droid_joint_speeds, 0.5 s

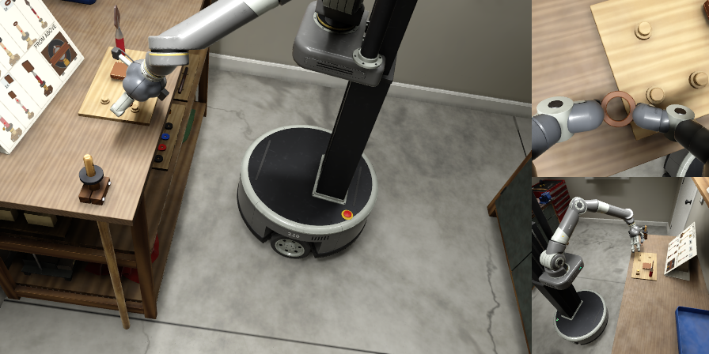R joints -83 51 -39 77 -16 58 144, 532 525 946, 50 -14 -85, -20 -98 4, 23, tips 0 -26 158, 30 103 173, 0 20 160, -30 105 172. Torso joints 725. Base. Camera 30 1438 1914, 7 -63 -77, -96 -25 12

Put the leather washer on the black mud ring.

[0.12, 0.00, 0.25, -0.40, -0.03, 0.01, -0.58, 0.95, 0.000, 0.000, 0.000, 0.000, 0.000, 0.000, 0.000, 0.000, 0.000, 0.000, 0.000, 0.000, 0.000, 0.000, 0.000, 0.000]
